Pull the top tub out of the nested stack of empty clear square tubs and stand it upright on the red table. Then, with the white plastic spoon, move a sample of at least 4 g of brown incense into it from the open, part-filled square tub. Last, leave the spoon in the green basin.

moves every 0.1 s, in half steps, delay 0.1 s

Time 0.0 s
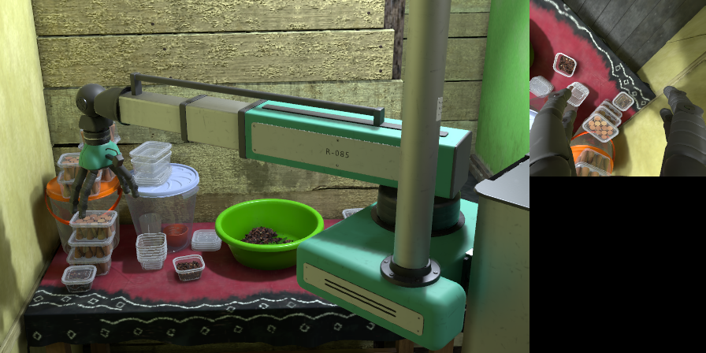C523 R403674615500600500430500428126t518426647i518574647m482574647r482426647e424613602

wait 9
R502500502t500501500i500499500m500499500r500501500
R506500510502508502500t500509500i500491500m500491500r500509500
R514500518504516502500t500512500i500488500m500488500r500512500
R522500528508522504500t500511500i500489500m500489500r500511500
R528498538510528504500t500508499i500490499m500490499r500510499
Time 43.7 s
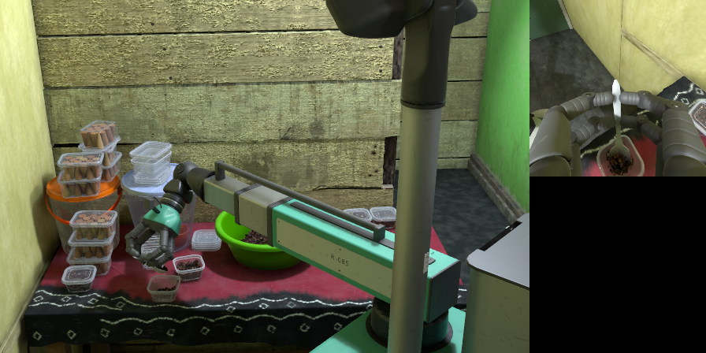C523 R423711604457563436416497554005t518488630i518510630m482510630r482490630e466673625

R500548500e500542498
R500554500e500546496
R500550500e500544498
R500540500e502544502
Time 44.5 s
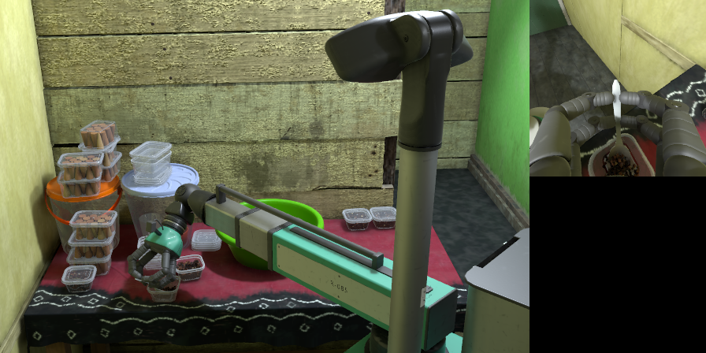C523 R422725604457563436416497554005t518488630i518510630m482510630r482490630e466687625

hold
R502498500498502500500
R504488504492502504500
R504474510486500508500
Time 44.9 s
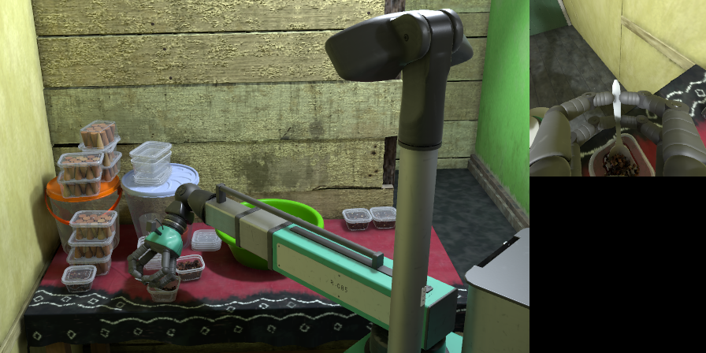C523 R423724604456561434416498555005t518488630i518510630m482510630r482490630e467686626

R506460516478502512500
R508446518472502514500
R510436518468502516500
R508434518468502518500
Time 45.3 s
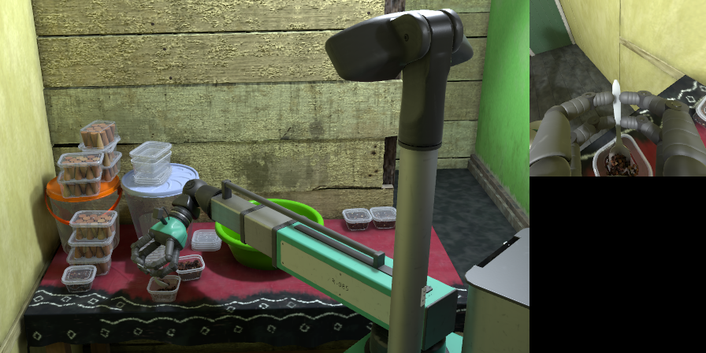C523 R424715607451546426417500556005t518488630i518510630m482510630r482490630e471686634

R510432520468504518500
R512430522468504518500t500502498
R514428524468504518500
R514428524468506518500
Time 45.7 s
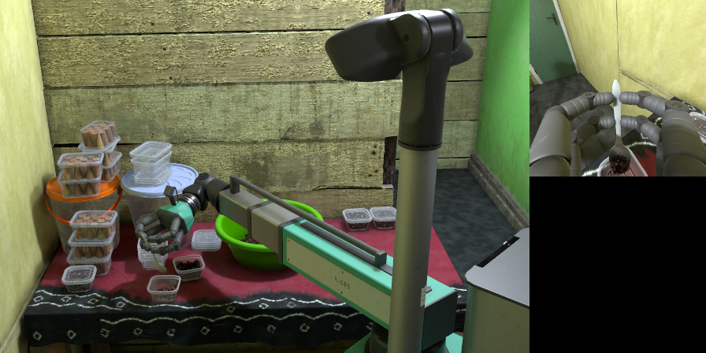C523 R427697612443517420419502558006t518488630i518510630m482510630r482490630e476686642

R514428524470508520500
R514430524470506520500
R512440520474504516500
R508454514482504512500
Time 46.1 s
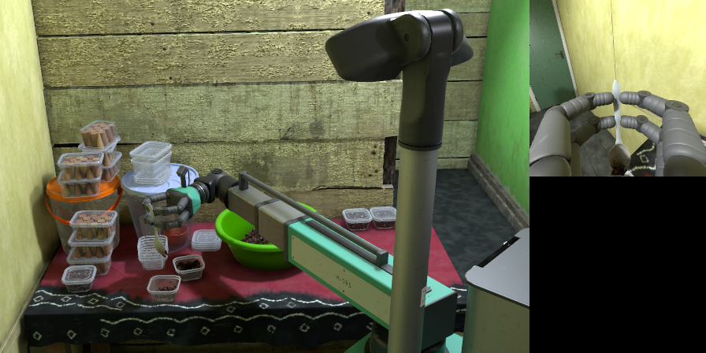C523 R429683617439494421421504561006t518488629i518510630m482510630r482490630e481687645

R504474506490504506500
R500490502
hold
R500500500
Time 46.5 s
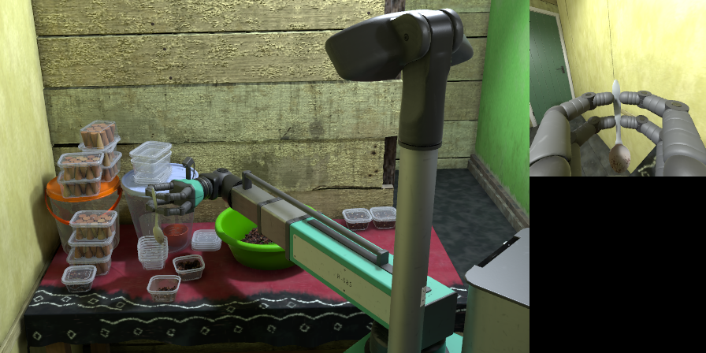C523 R430678619438487423422505562006t518488629i518510630m482510630r482490630e482686645

hold
R500496500
R500482500e498482500
R500466500e498466500
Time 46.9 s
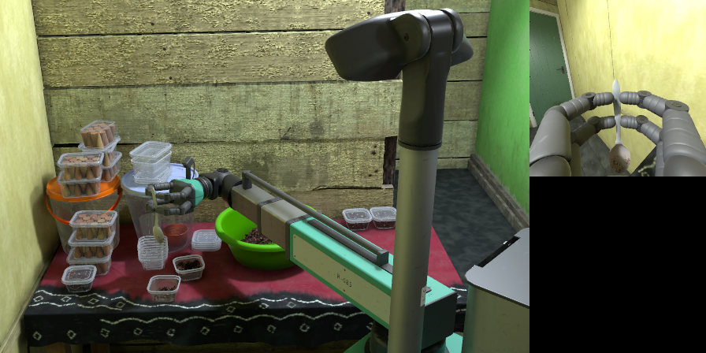C523 R430678619438487423422505562006t518488629i518510630m482510630r482490630e482685645

R500456500e498458500
R500458500e498458500
R500468500e498468500
R500484500
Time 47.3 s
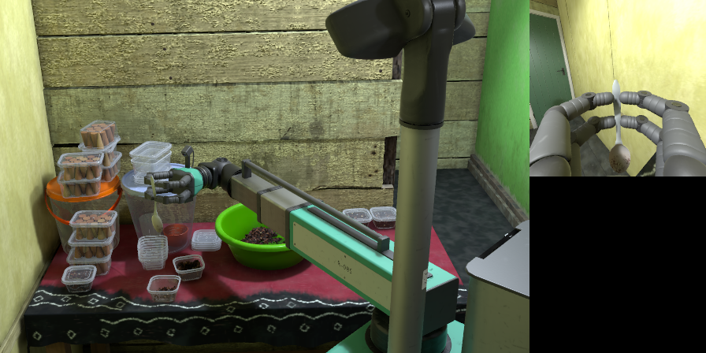C523 R430668619438487423422505562006t518488629i518510630m482510630r482490630e482676645

hold
hold
R500500500
hold
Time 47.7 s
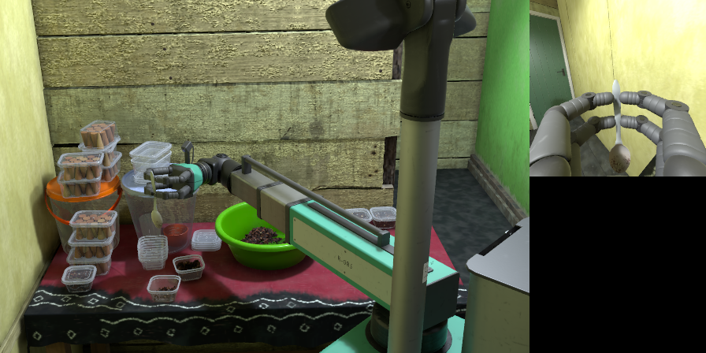C523 R430668619438487423422505562006t518488629i518510630m482510630r482490630e482676645

R502502502
R518508514504504498500
R538516532506510496500
R558524548508514492500
R572530558512518490500
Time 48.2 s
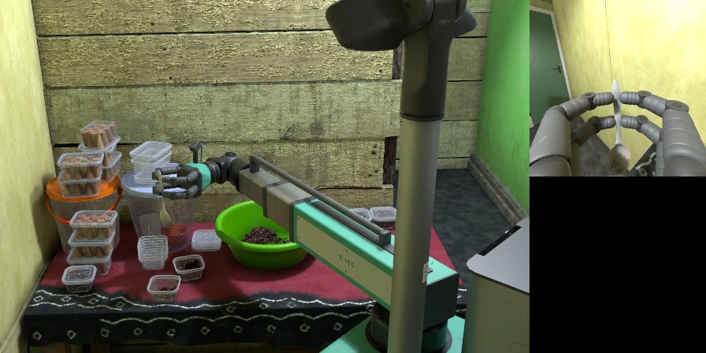C523 R440672627431494428427505569006t518488629i518510630m482510630r482490630e491676648

R578532562512520490500
R578534564514520488500
R578538564514518486500
R576544562516516484500
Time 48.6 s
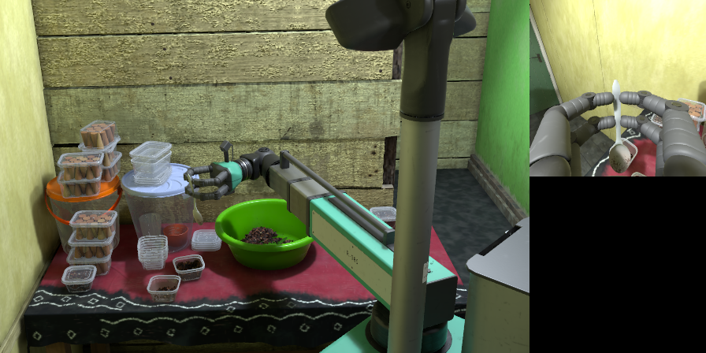C523 R457680641421507439439503579006t518488629i518510630m482510630r482490630e512676655

R568554558518514480500
R560562554520512476500t500501499
R550568544522506474500
R540572536524500470500
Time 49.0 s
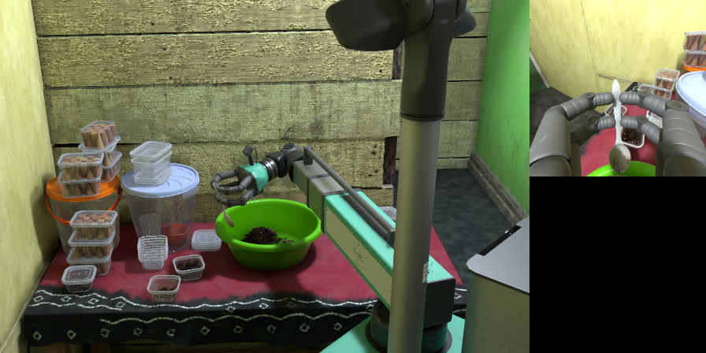C523 R470695652421530447445501583006t518488629i518510630m482510630r482490630e524676660

R534574528524498470500
R532570524524496470500
R530568522524496470500t500501500
R526566522524496470500
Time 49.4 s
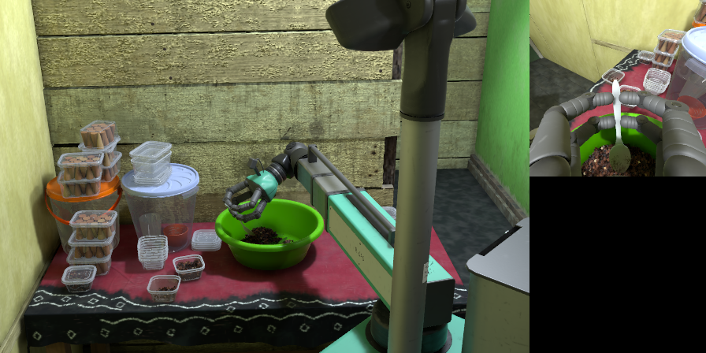C523 R476708657430553452443499582006t518488629i518510630m482510630r482490630e526676663

R524562520524498470500
R524560520524500470500
R524556520526500470500
R522550518524500470500
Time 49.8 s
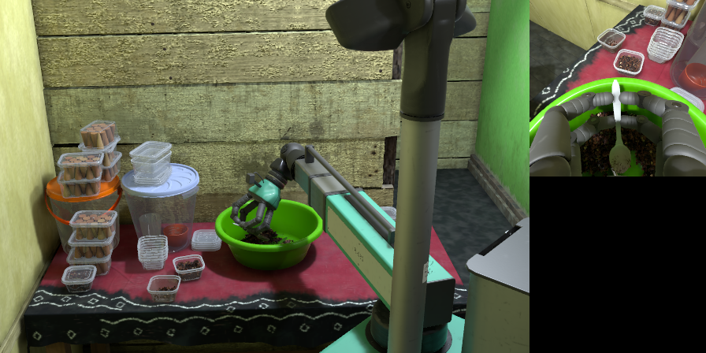C523 R482722662445575463442497581006t518488630i518510630m482510630r482490630e523676661

R522546516524500470500
R520542518526500470500
R520536518526500470500
R520532518524500470500
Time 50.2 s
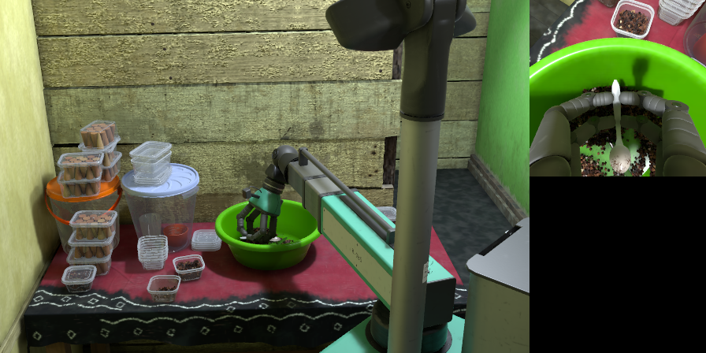C523 R488732667466592480441495580006t518488630i518510630m482510630r482490630e518676656

R520526516524500472500
R518522516522500474500
R514512512518500478500
R510508508514500484500
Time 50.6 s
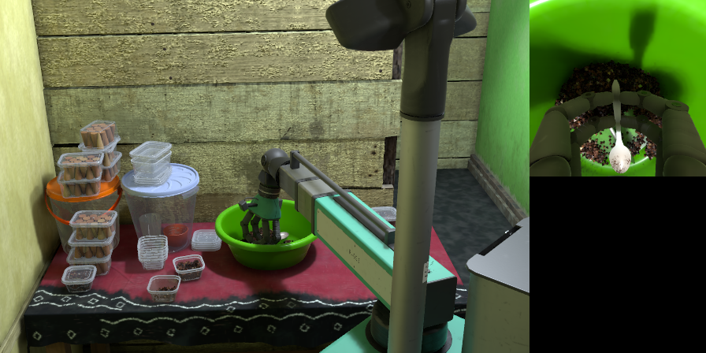C523 R492736670482598493440495580006t518488630i518510630m482510630r482490630e512676651

R506504504508500492500
hold
Rt500503499i500495498m500495498r500505498
R500500500
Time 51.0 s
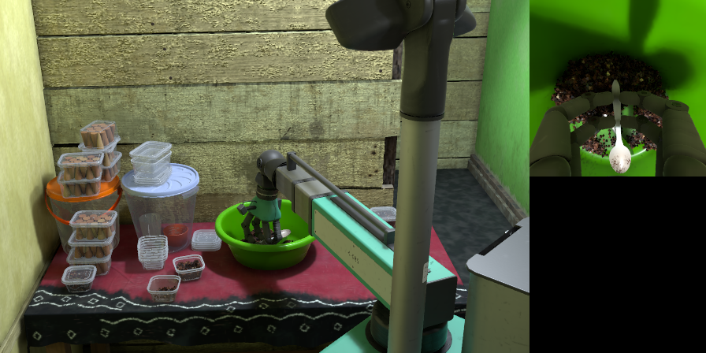C523 R493737671485599496440494579005t518488630i518510630m482510630r482490630e511676650

hold
Rr500506498
R500504500m500494498
R500516500e498516500
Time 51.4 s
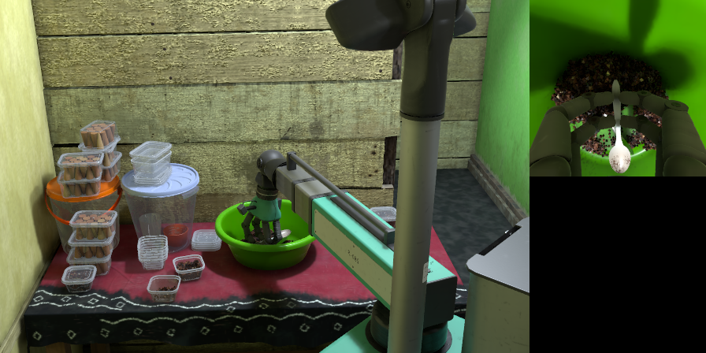C523 R493737671485599496440494579005t518488630i518510630m482510630r482490631e511676650

R500524500e498524500
R500520500e498520500
hold
hold
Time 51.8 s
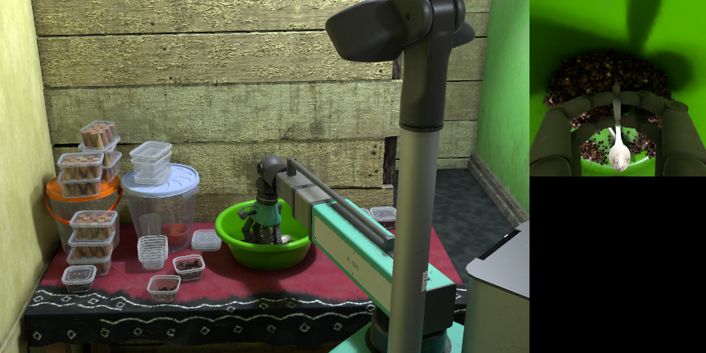C523 R493741671485599496440494579005t518488630i518510630m482509631r482490631e511680650

R500500500
hold
hold
Rt500503499
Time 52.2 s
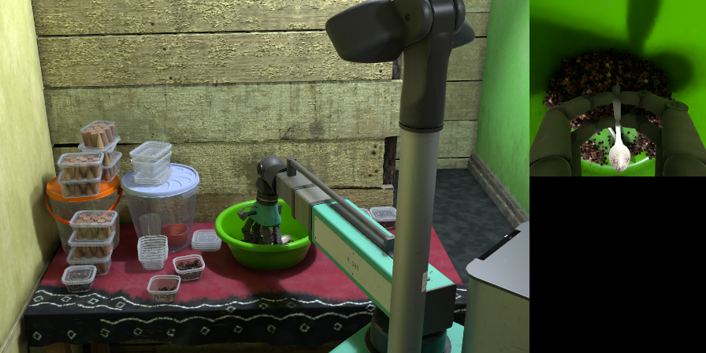C523 R493741671485599496440494579005t518488630i518510630m482509631r482490631e511680650

Rt500502499i500497498m500497498r500504498
Rt500498500i500503500m500503499r500498499
Rt500494501i500507501m500508500r500493500
Rt500493501i500509501m500508500r500492500
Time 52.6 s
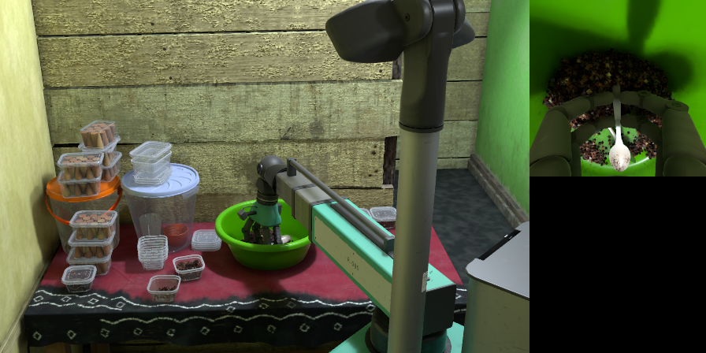C523 R493741671485599496440494579012t518485631i518513631m482514630r482486630e511680650

Rt500495500i500507500m500507500
Ri500503500m500503500r500497500
hold
hold
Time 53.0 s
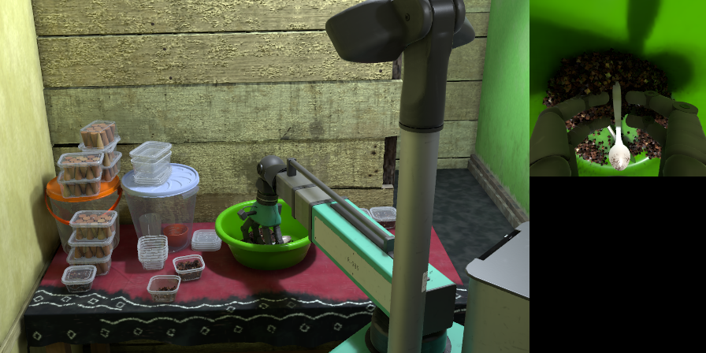C523 R493741671485599496440494579020t518482630i518518631m482518630r482482631e511680650

hold
hold
R500494500e498494500
R500482500e498482500
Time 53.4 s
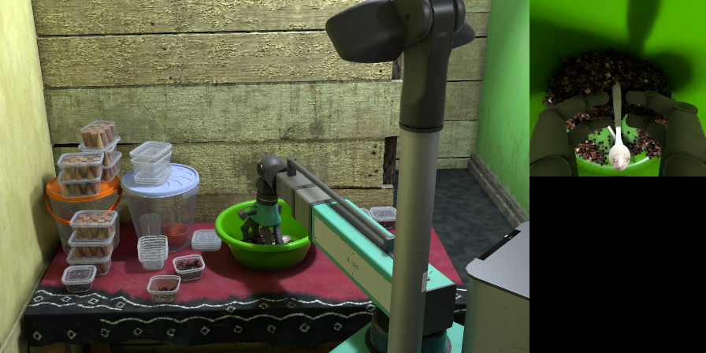C523 R493740671485599496440494579020t518482630i518518631m482518630r482482631e511680650

R500466500e498468500
R500454500e500458500
R500444500e502456500
R500442500e502456500
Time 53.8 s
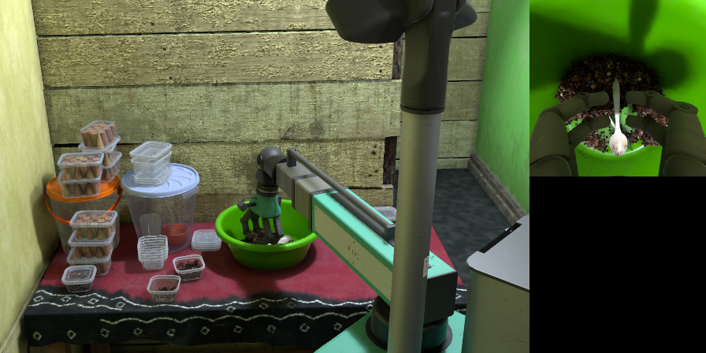C523 R493731671485599496440494579020t518482630i518518631m482518630r482482631e511671650

R500444500500500498500e500456500
R500444500e500456500
R500444500e500458500
R500444500e500456500
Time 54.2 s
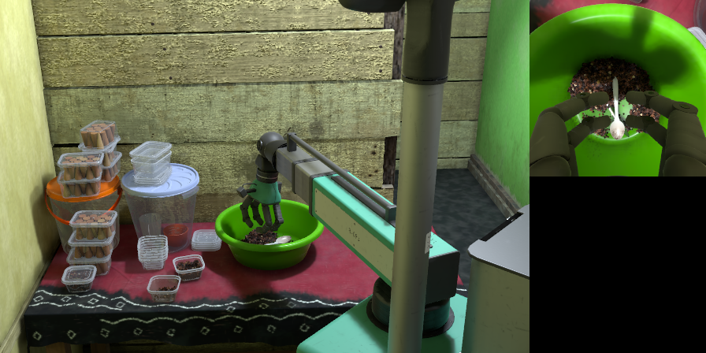C523 R493722671485599496440494579020t518482630i518518631m482518630r482482631e511661650

R500444500e500456500
R500448500e500456500
R500456500e496456498
R500472500e498472498
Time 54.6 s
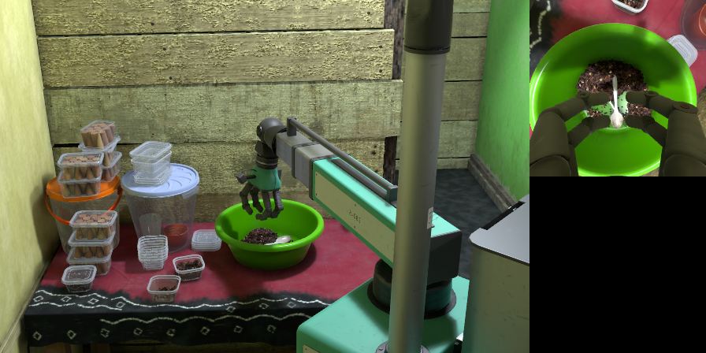C523 R493711671486599496440494579020t518482630i518518631m482518630r482482631e511651650

hold
hold
hold
hold
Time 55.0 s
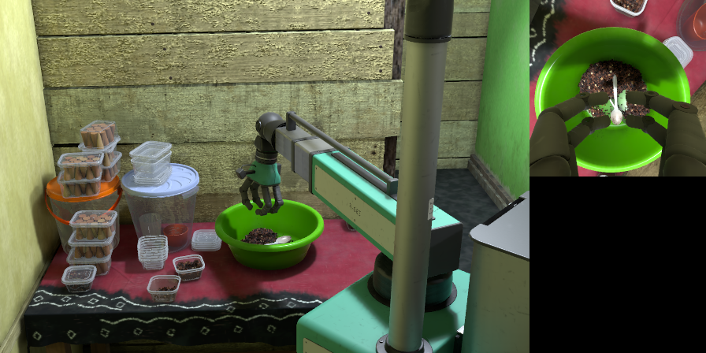C523 R493711671486599496440494579020t518482630i518518631m482518630r482482631e511650650

hold
hold
hold
hold
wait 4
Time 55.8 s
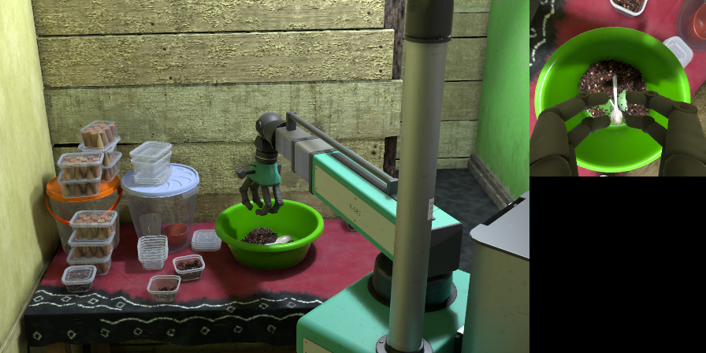C523 R493711671486599496440494579020t518482630i518518631m482518630r482482631e511650650

hold
hold
hold
hold
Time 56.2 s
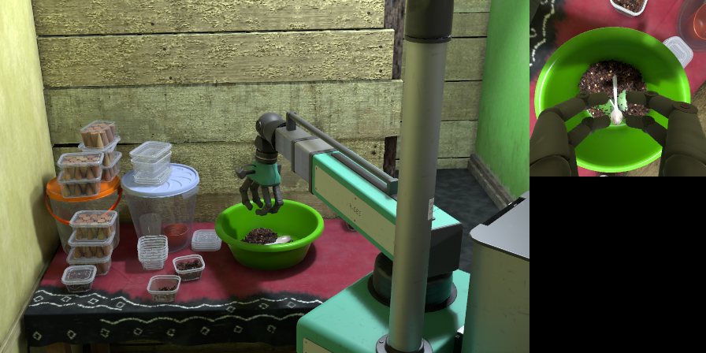C523 R493711671486599496440494579020t518482630i518518631m482518630r482482631e511650650

hold
hold
hold
hold
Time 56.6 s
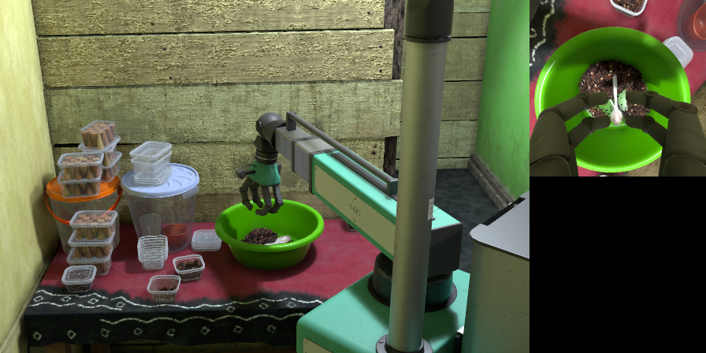C523 R493711671486599496440494579020t518482630i518518631m482518630r482482631e511650650

done
